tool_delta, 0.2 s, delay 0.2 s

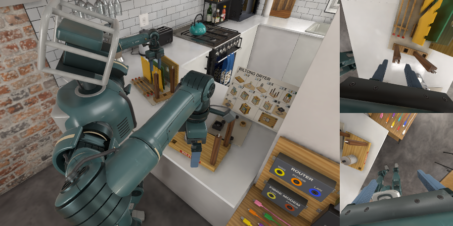R 62 461 390, 0 100 0, 4 0 -100, 110. L -94 626 1185, 0 100 1, 80 0 60, 46. Base. Camera 899, 0 65 76, 100 0 0

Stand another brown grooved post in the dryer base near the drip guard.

R500500500 L500500566501500500500 B500500500
